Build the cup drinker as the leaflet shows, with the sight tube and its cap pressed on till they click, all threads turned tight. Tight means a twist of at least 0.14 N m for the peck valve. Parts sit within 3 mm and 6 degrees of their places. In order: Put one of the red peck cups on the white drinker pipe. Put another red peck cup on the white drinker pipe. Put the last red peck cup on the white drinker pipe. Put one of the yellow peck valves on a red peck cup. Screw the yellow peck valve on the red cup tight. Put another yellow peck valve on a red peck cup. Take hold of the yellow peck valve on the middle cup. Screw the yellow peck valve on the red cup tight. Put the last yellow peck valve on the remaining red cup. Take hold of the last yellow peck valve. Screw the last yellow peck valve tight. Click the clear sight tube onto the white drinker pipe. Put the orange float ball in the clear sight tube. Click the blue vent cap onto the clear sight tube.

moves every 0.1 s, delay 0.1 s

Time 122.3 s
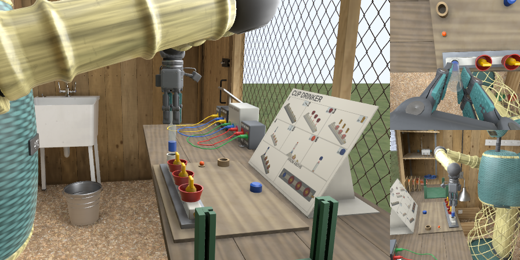C512 R481551509500600500489500401021e517481395

R499514500
R499511500
R500508500
R500508500
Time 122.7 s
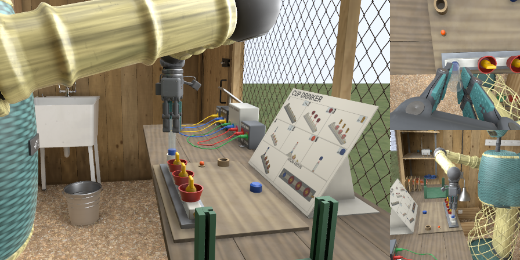C512 R481557509500600500489500401021e517484395

R500510500
hold
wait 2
R500506500
R500502500500500500515
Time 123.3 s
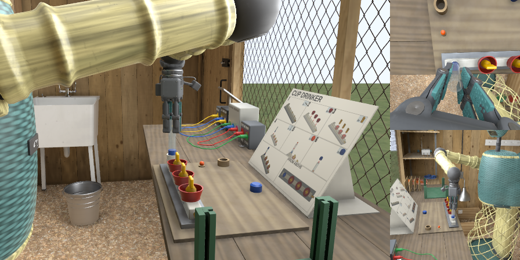C512 R481557509500600500489500401021e517484395

R500501500
hold
hold
R499497500
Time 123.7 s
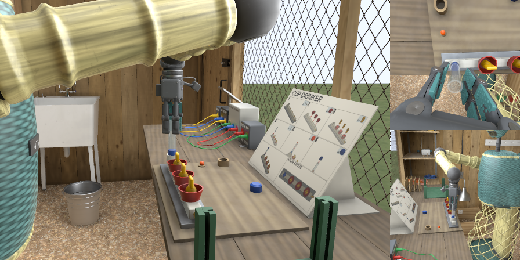C512 R481558509500600500489500401036e517484395

R500488500
R501477500
R503468502
R508466506500501500492
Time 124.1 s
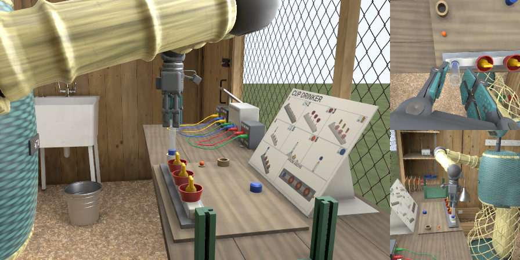C512 R481551509500600500489500401036e517481395

R521476514500504500500
R533490522500506500500
R540499527500506500500
R541503528500506500500
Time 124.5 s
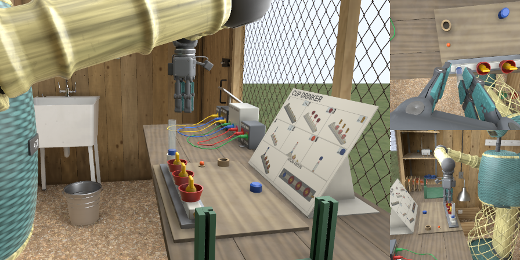C512 R492542516500600500482500402028e515478397

R532513521500505500500
R520526513500504499500
R509541505
R502550501
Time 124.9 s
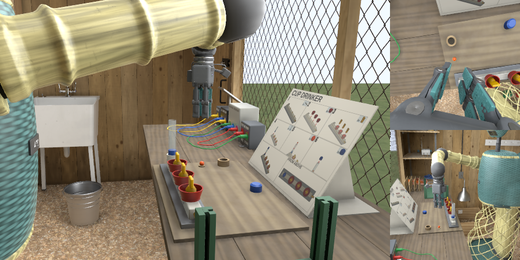C512 R504550524500600499476499403028e513484403

R500554500
R500551500
R499539500
R499524499
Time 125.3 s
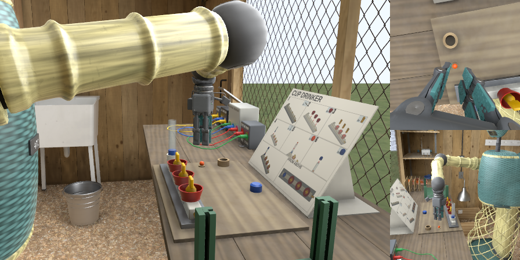C512 R505572524500600499476499403028e515495405

R499511499
hold
hold
hold
R500507500
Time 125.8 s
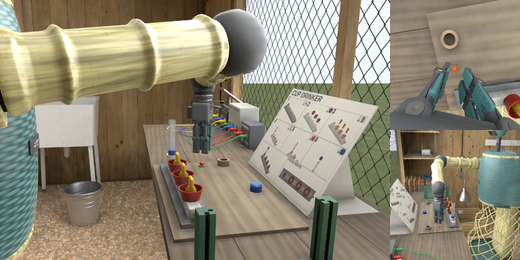C512 R504577524500600500476500403028e515499405

R501515500
R501520500
R500520500
R499518500
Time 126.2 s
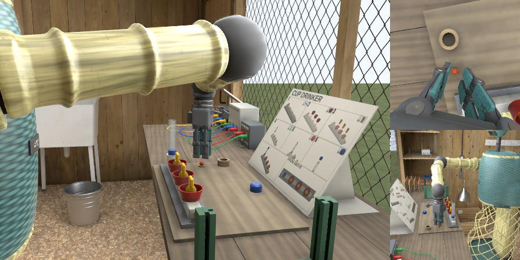C512 R505582524500600500476500403028e515502406

R499513500
R500506500
hold
hold
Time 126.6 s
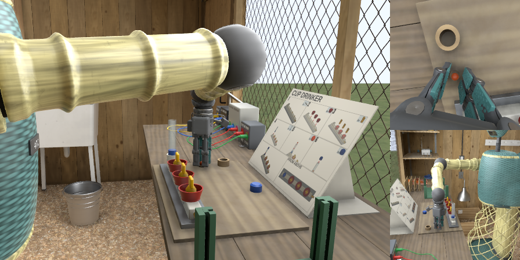C512 R505588524500600500476500403028e515505406

R499500500500500500482
hold
hold
hold
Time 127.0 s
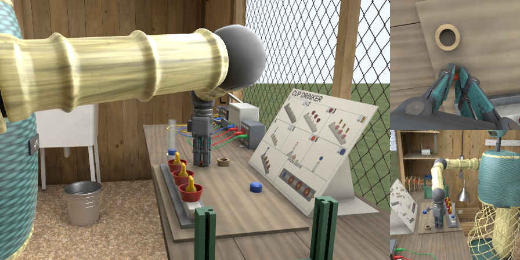C512 R504588524500600500476500403012e515505406

hold
R500500500500500500497
hold
hold
R500487500
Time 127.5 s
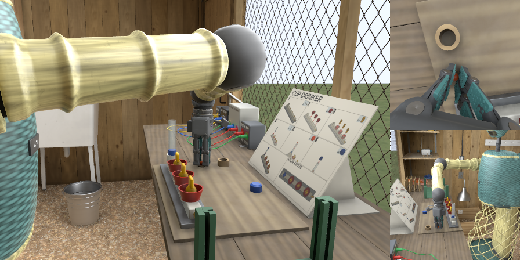C512 R505588524500600500476500403012e515505406

R500473500
R500458500
R500448500
R501443500
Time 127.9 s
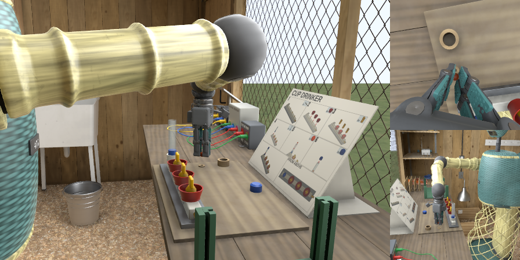C512 R504578524500600500476500403011e515499405

R499443499
R495444497500499500500
R489450493500498500500
R475466484500496500500
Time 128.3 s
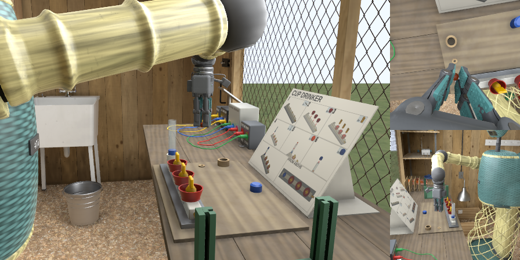C512 R504553523500600500476500403011e514486403

R463481476500494500500
R458493472500493501500
R460499474499494501500
R472505482499496501500
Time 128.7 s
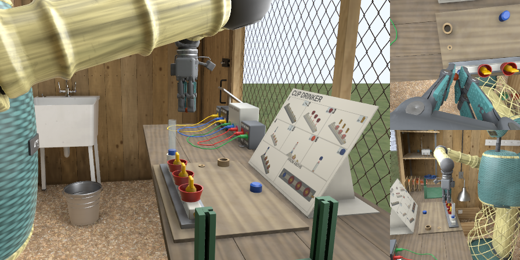C512 R489542514501600501484501401011e515478396

R484509490499497501500
R494508496
R499503499500500500500
hold
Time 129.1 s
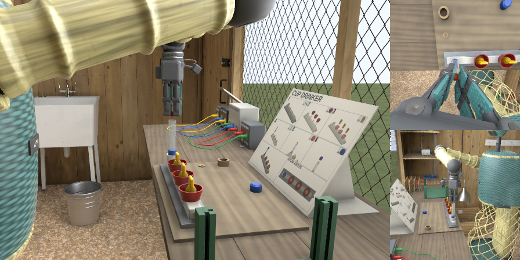C512 R481545509500600500489500401011e516478394

hold
R500505500
R499509499500500500513
R499507499
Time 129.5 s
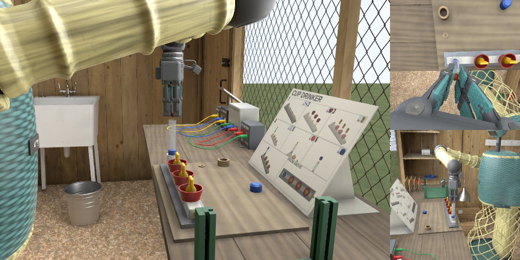C512 R481546509500600500488500401011e516479394

hold
hold
hold
hold
